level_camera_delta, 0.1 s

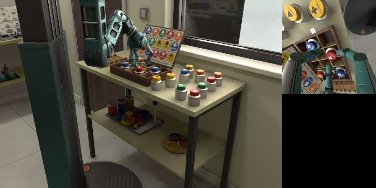R -8 400 1252, 14 97 19, -98 10 19, 53, tips 0 -35 152, 30 17 152, -30 18 153. Base. Camera 498, -1 42 91, 100 1 0

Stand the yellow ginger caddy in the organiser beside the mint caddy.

R541496482493492504501t500500500i499500500m500500500 B500500500
